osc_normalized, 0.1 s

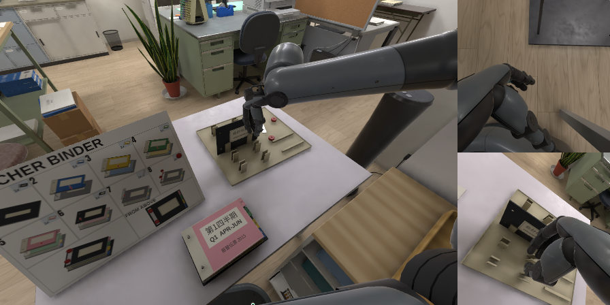R 546 -153 885, -25 -7 -96, 92 28 -26, 15, tips 18 33 122, 25 63 124, 6 65 124, -14 67 121. L -86 325 323, 69 -11 -72, 56 -54 62, 96, tips 17 13 122, 29 -106 123, 6 -107 125, -18 -107 121. Base. Head -8 48. Camera 128 -11 1263, 66 -9 -74, -14 -99 0

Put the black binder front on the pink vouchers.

[0.136, -0.041, 0.042, 0.098, -0.166, 0.006, 0.52, 0.000, 0.000, 0.000, 0.000, 0.000, 0.000, 0.000, 0.000, 0.000, 0.000, 0.000, 0.000, 0.000, 0.000, 0.000, 0.000, 0.000, 0.000, -1.00, 0.000, 0.000, 0.000, 0.000, 0.000, 0.000, 0.000, 0.000, 0.000, 0.000, 0.000, 0.000, 0.000, 0.000, 0.000, 0.000, 0.000]
